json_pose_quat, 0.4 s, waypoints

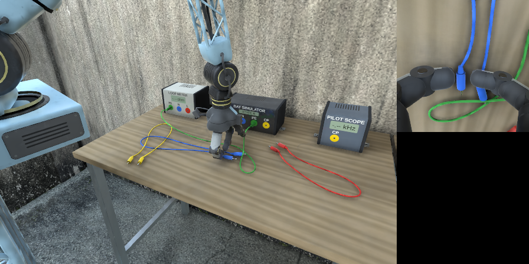R 569 -172 24, 4 1 -100, 95 32 5, 17, tips 0 -22 158, 30 125 157, 0 19 160, -30 122 159. Camera 15 -660 489, 60 66 -46, 72 -69 -5
{"arm": {"position": [0.569, -0.172, 0.024], "rotation": [0.015, 0.583, 0.812, 0.017], "gripper": 0.017, "thumb": [0.000, -0.022, 0.158], "index": [0.030, 0.125, 0.157], "middle": [0.000, 0.019, 0.160], "ring": [-0.030, 0.122, 0.159]}}

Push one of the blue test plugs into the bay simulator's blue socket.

{"arm": {"position": [0.568, -0.171, 0.000], "rotation": [0.013, 0.556, 0.831, 0.018], "thumb": [0.000, -0.021, 0.158], "ring": [-0.030, 0.125, 0.157]}}
